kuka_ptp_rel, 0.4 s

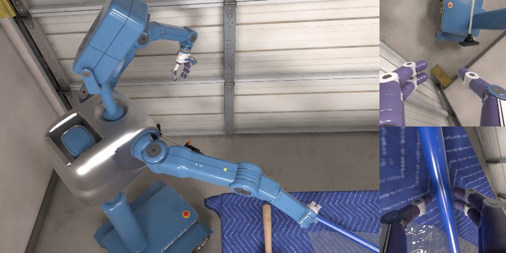R joints 100 62 55 -143 32 83, 503 -685 796, 50 3 -87, 86 6 50, 34, tips 0 -26 145, 12 25 146, -12 26 146. L joints 126 0 70 0 -77 5, 564 227 1008, -38 1 -92, -92 -9 38, 50, tips 0 34 146, 12 -33 147, -12 -33 147. Torso joints 766. Camera -189 -842 2216, 36 50 -78, 74 -67 -9

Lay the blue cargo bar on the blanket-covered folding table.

R: PTP_REL {A1 19.28, A2 13.74, A3 9.92, A4 -6.50, A5 -4.98, A6 -9.44}
R: GRIP(45.8)
R: SET_thumb({thumb_x 0.0, thumb_y 0.9, thumb_z -0.1})
R: SET_index({index_x 0.0, index_y -1.6, index_z -0.1})
R: SET_middle({middle_x 0.0, middle_y -1.8, middle_z 0.1})
L: PTP_REL {A1 -0.26, A2 0.00, A3 -0.43, A4 0.00, A5 -0.23, A6 0.00}
L: GRIP(50.0)
